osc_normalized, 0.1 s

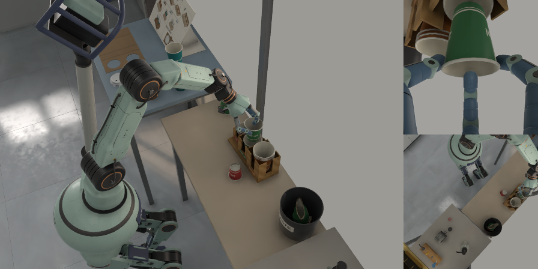R 546 151 204, 59 -30 -75, 74 57 36, 46, tips 0 -44 146, 36 22 147, 5 -3 135. Base. Camera 249 -868 1437, 5 63 -77, 99 -15 -6

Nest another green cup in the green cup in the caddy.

[-0.001, 0.000, -0.082, 0.000, 0.000, 0.000, 0.57, 0.000, 0.000, 0.000, 0.000, 0.000, 0.000, 0.000, 0.000, 0.000, 0.000, 0.000, 0.000]
